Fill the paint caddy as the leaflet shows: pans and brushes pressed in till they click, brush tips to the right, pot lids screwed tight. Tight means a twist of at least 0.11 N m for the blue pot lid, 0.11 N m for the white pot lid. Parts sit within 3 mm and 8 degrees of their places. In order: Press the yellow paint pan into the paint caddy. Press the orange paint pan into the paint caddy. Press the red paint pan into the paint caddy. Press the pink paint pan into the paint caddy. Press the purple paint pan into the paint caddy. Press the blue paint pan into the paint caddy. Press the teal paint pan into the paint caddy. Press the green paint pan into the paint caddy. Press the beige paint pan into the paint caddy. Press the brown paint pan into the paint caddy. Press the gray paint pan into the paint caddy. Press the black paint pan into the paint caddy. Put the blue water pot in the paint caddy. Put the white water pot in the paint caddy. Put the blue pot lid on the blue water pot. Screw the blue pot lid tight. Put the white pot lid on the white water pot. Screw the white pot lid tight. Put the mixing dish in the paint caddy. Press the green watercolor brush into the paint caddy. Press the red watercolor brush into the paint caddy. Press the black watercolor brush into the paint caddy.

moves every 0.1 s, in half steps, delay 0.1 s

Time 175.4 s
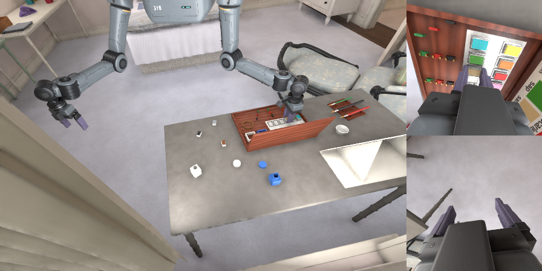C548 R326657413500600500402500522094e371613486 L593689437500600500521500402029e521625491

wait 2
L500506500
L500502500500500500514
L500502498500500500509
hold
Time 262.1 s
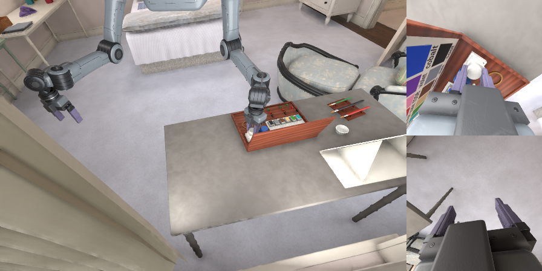C548 R326645413500600500402500522094e371601486 L542679411500600500450500587033e521613495

L502504500500610498500
L502504500500610500500
L502504500500610500500
L502504500500610500500e542494484
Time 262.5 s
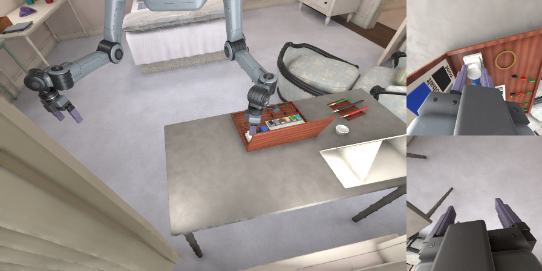C548 R326645413500600500402500522094e371601486 L542680411500600500531500595033e526613491

L502504500500602500500e526496491
L502504500500564498500
hold
L502504500500504500500
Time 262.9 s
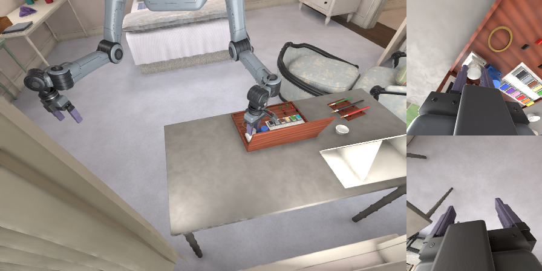C548 R326645413500600500403500522094e371601486 L542680411500600500579500562033e531612488

hold
hold
L502502500500500498514e495500505
L502500500500492498508e482502508
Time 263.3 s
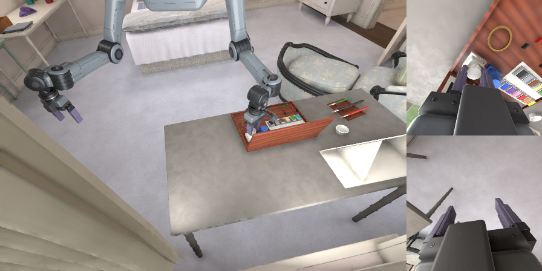C548 R326645413500600500403500522094e371601486 L542680411500600500579500561033e531612488

L502500500500456500500e472502515
L500500500500416500500
L500500500500396498500
L500500500500394498500
